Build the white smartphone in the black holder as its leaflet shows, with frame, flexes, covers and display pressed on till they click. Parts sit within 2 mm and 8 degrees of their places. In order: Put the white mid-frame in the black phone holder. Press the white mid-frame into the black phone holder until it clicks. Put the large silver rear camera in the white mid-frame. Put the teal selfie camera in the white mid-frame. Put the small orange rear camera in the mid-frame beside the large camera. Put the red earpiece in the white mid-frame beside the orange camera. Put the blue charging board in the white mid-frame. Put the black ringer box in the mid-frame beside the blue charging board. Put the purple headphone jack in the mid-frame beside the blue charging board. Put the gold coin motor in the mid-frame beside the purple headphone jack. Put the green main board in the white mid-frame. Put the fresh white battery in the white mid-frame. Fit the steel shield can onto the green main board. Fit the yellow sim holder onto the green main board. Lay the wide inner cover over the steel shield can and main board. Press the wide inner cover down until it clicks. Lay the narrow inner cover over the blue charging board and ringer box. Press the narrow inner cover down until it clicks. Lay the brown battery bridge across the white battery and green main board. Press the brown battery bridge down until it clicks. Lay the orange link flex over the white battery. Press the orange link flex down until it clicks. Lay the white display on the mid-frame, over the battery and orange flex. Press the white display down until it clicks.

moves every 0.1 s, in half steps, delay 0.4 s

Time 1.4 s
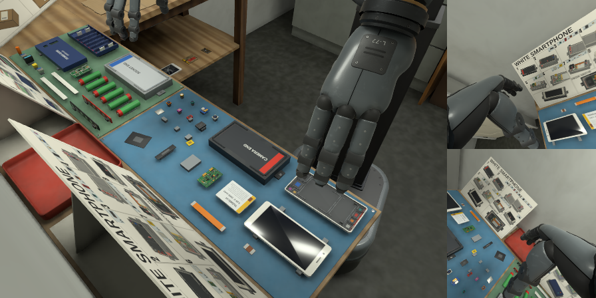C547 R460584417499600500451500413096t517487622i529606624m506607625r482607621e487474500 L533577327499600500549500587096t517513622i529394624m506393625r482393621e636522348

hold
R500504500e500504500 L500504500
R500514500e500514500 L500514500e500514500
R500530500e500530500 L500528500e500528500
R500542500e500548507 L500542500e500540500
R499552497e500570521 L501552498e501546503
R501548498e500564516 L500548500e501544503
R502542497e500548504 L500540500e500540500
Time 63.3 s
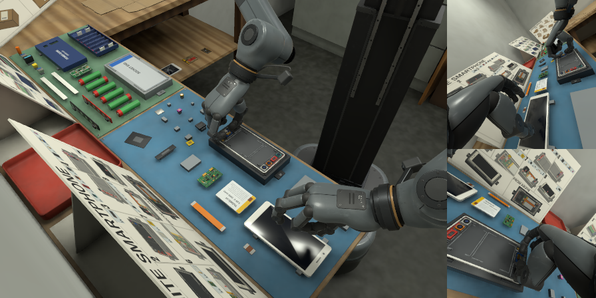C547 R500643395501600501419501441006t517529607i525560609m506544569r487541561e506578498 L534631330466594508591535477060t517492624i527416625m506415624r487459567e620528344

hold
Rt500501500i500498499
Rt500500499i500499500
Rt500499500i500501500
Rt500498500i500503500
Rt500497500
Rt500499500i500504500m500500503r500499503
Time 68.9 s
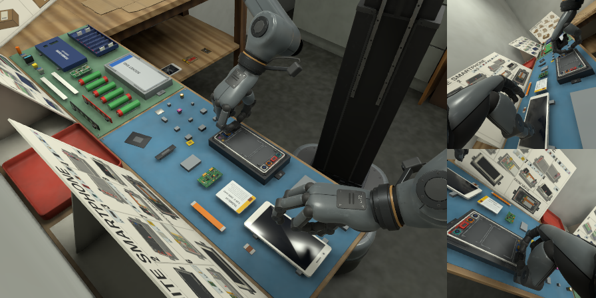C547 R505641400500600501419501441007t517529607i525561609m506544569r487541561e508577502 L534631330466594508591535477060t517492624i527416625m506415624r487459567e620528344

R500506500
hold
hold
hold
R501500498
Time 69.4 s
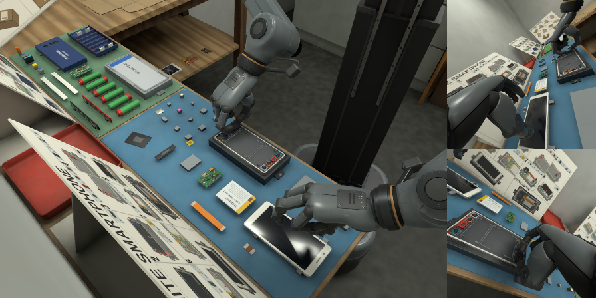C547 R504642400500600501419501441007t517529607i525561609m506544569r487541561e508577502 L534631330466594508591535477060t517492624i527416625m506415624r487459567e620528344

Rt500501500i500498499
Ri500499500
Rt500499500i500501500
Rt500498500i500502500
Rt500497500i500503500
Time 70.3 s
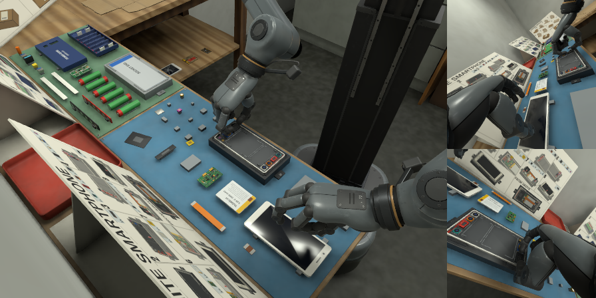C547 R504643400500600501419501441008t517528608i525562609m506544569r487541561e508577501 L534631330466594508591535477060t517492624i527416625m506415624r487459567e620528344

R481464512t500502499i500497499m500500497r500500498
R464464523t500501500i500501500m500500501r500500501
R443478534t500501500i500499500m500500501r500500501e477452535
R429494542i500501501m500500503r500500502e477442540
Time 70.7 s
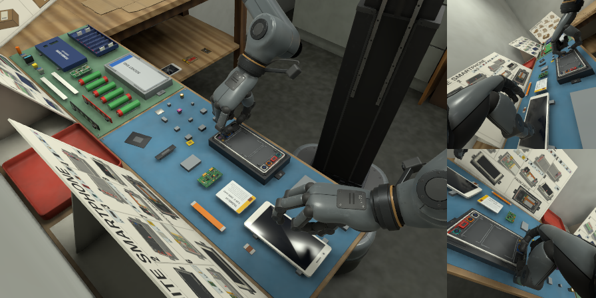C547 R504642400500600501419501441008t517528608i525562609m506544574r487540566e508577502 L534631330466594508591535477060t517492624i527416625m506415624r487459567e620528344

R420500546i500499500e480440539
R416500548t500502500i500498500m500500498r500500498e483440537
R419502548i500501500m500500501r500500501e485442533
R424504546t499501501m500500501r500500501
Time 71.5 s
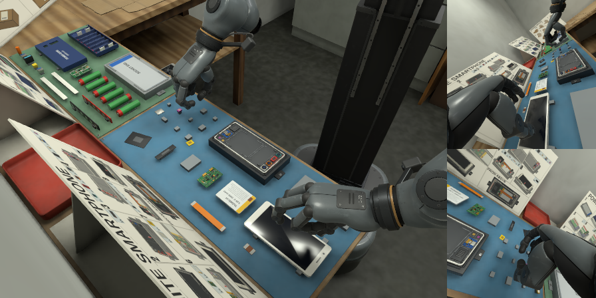C547 R479635414501600501419501441004t518531607i525560608m506544573r487540565e500557514 L534631330466594508591535477060t517492624i527416625m506415624r487459567e620528344

R500520500
hold
hold
hold
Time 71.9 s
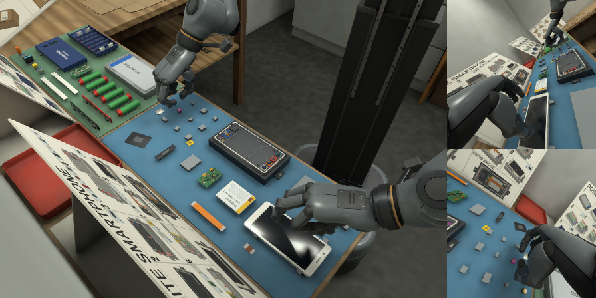C547 R470640420501600501419501441005t517531608i525562609m506544575r487540567e501555516 L534631330466594508591535477060t517492624i527416625m506415624r487459567e620528344

R500508500500498500500
R500518500
R500520500
R500516500
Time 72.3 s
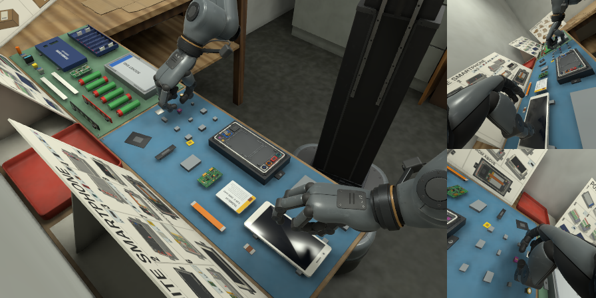C547 R470643420500600501419501441005t517531608i525562609m506544575r487540567e501557516 L534631330466594508591535477060t517492624i527416625m506415624r487459567e620528344

R500508500
R500504500
hold
hold
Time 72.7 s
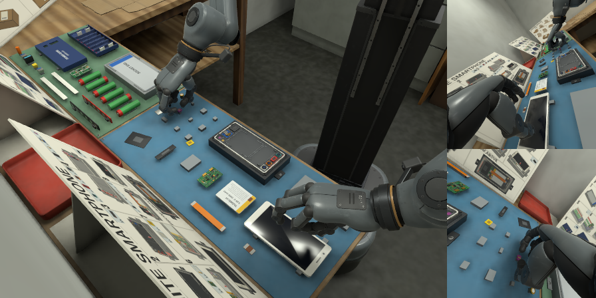C547 R470646420500600501420501440005t517531608i525562609m506544575r487540567e502559515 L534631330466594508591535477060t517492624i527416625m506415624r487459567e620528344

hold
Rt500505499i499495500
hold
Rt500505500
Ri499495500
Rt501498500i500499500
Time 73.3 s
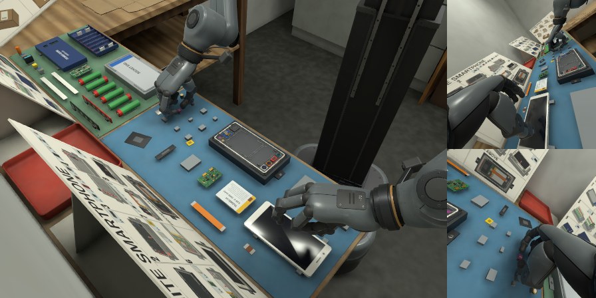C547 R469647420500600501420501440005t517531608i525562609m506544575r487540567e503560515 L534631330466594508591535477060t517492624i527416625m506415624r487459567e620528344

Rt501499499i500498499m500500498r500500499
R500494500m500500497r500500497
R500478500t500503499i500498499e491480504
R504460498m500500497e485470505
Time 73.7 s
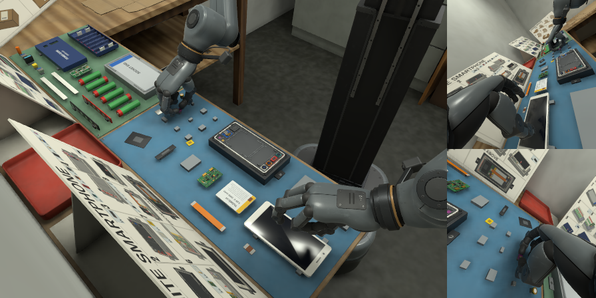C547 R470647420500600501420501440000t517536608i525557609m506544575r487540567e503560515 L534631330466594508591535477060t517492624i527416625m506415624r487459567e620528344

R508444493r500501499e484464507
R521448480t500502499r500501499e487480499
R538468459e491512483
R552486442e499542467
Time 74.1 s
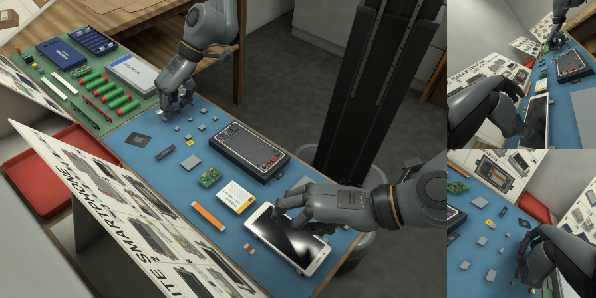C547 R470645420500600501420501440000t517534607i525556609m506544573r487540564e502558515 L534631330466594508591535477060t517492624i527416625m506415624r487459567e620528344

R564496431500500500500e503558455
R568498426e506566446
R570498427e509566441
R562504437e513556443
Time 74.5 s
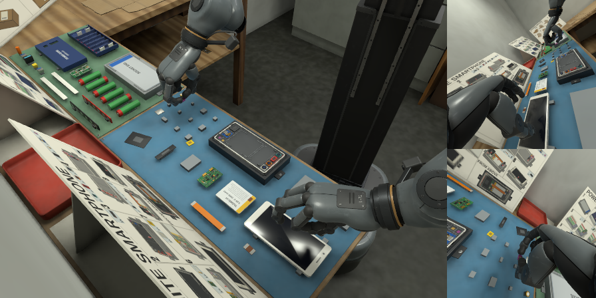C547 R474636415500600500420501440000t517535607i525556609m506544571r487541563e499556515 L534631330466594508591535477060t517492624i527416625m506415624r487459567e620528344

R548514449e514546452
R531524467e513532466
R516528484e510520483
R505524496
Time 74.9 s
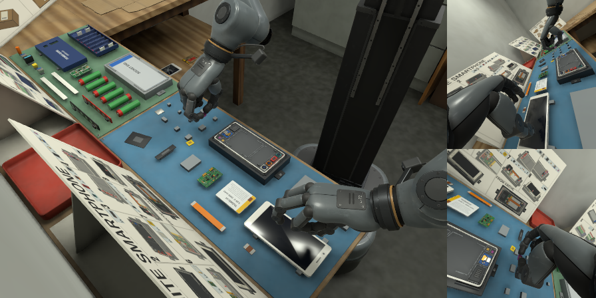C547 R488635400500600501420501441000t517535607i525556609m506544571r487541563e500569503 L534631330466594508591535477060t517492624i527416625m506415624r487459567e620528344

hold
hold
hold
R499502502
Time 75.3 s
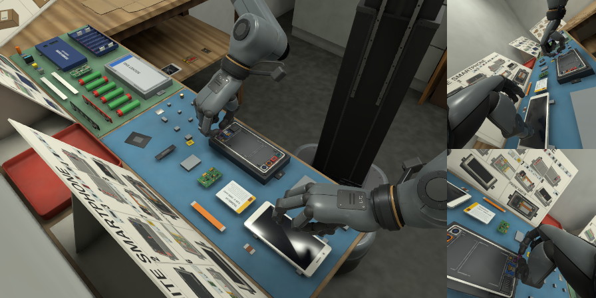C547 R496640392500600501420501440000t517535607i525556609m506544571r487541563e503576496 L534631330466594508591535477060t517492624i527416625m506415624r487459567e620528345

R499506502
R500508500
R500506500498502499500
hold
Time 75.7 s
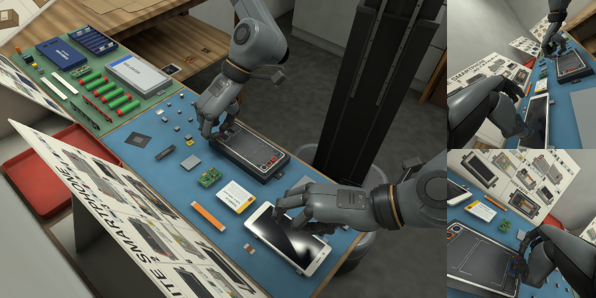C547 R496641392500600501420501440000t517535607i525556609m506544571r487541563e504577495 L534631330466594508591535477060t517492624i527416625m506415624r487459567e620528344

R500500500499500502500
hold
hold
hold
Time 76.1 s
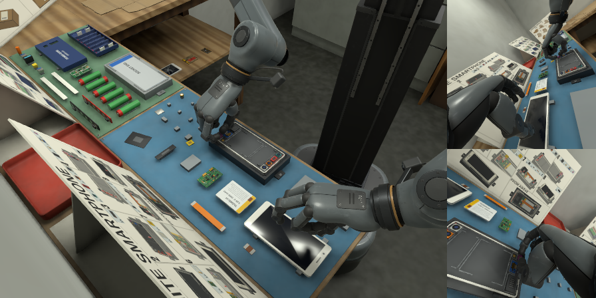C547 R496643392501600500419501441000t517535607i525556609m506544571r487541563e504577496 L534631330466594508591535477060t517492624i527416625m506415624r487459567e620528344

Rt500501500i500499500
R500500500t500499500i500501500
Rt500498500i500502500
Rt500497500i500503500
Rt500498500i500504500m500500502r500500501
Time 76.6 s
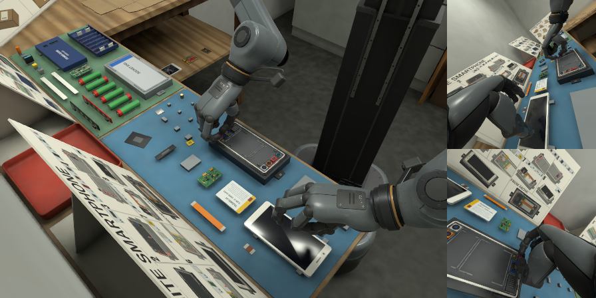C547 R496643392500600500419500441000t517535607i525556609m506544571r487541563e504577496 L534631330466594508591535477060t517492624i527416625m506415624r487459567e620528344

Rm500500503r500499502
Rm500500503r500499503
R500498500m500500502
R499486502
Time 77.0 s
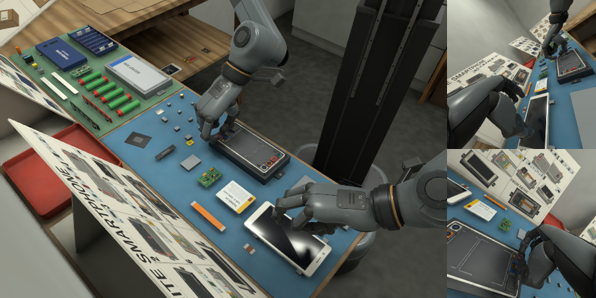C547 R496643392500600500419500441002t517533607i525558609m506544571r487541563e504577496 L534631330466594508591535477060t517492624i527416625m506415624r487459567e620528344

R497472505m500500501r500500501
R489464519
R479466536
R467478557e484450551
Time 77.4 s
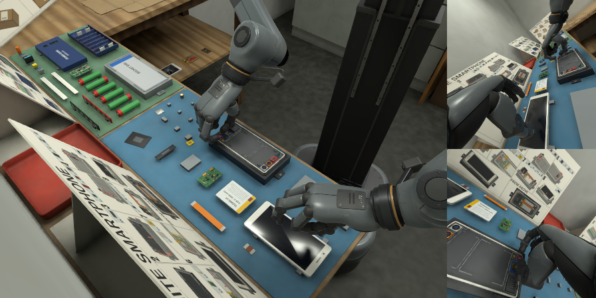C547 R496642392500600500419500441004t517532607i525561609m506544574r487540566e504577496 L534631330466594508591535477060t517492624i527416625m506415624r487459567e620528344

R459492571e488438560
R452500579
R450502582
R451502585
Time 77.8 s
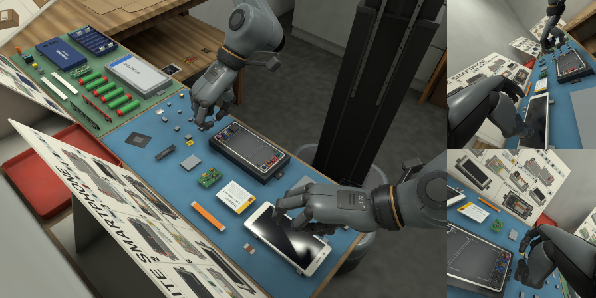C547 R492635398500600500419500441004t517532607i525561609m506544575r487540567e502573500 L534631330466594508591535477060t517492624i527416625m506415624r487459567e620528344

R451502585
R451502580
R455504573e507442532
R467520557e509468521
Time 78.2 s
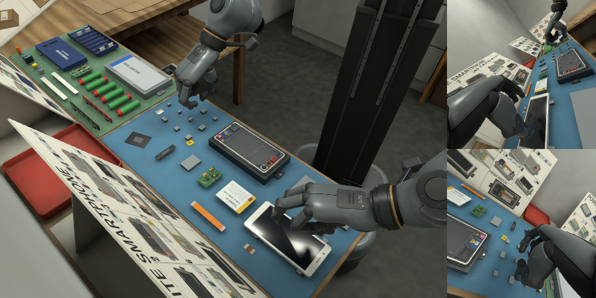C547 R482635415500600499419500441004t517532607i525561609m506544575r487540567e501559514 L534631330466594508591535477060t517492624i527416625m506415624r487459567e620528345

R477534540502500501500e512500511
R488538521e513520505
R496532507e510526499
R500518500500500500500e505516499
